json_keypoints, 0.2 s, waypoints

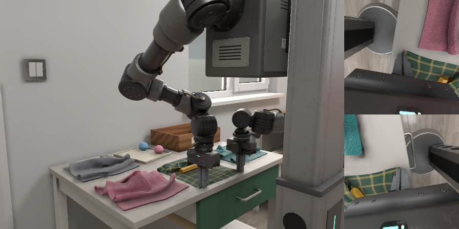R 226 -150 14, 1 0 -100, -100 -3 -1, 2. L 226 72 13, 0 0 -100, 100 2 0, 3. Base. Camera -420 796 410, 74 -66 -15, -67 -74 0
{"right": {"points": [224.6, -150.5, 133.8, 236.5, -150.0, 13.9, 214.8, -150.6, 13.7]}, "left": {"points": [225.8, 71.9, 133.4, 237.6, 72.0, 13.4, 214.7, 71.5, 13.3]}, "base": [0.0, 0.0, 0.000]}

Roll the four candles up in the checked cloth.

{"right": {"points": [224.5, -150.5, 135.7, 236.5, -150.4, 15.9, 216.5, -151.0, 15.6]}, "left": {"points": [225.2, 73.1, 134.3, 238.8, 73.0, 14.4, 214.1, 72.4, 14.2]}}
